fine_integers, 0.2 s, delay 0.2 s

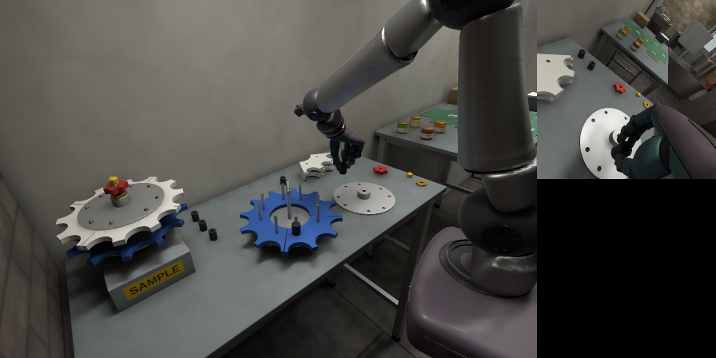R 428 -196 988, 0 -1 -100, -28 -96 1, 14, tips 15 33 124, 24 60 125, 6 62 125, -10 42 56, -22 42 51. Base. Camera 112 516 1374, 57 -67 -48, -79 -61 -8
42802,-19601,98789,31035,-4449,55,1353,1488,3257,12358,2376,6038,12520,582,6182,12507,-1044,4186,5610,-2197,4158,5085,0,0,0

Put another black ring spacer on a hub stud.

41532,-7693,100230,31087,-4464,-24,45,1570,4650,11925,2251,5412,12308,570,5420,12195,-1004,4140,5679,-2135,4179,5136,-10,-8,0
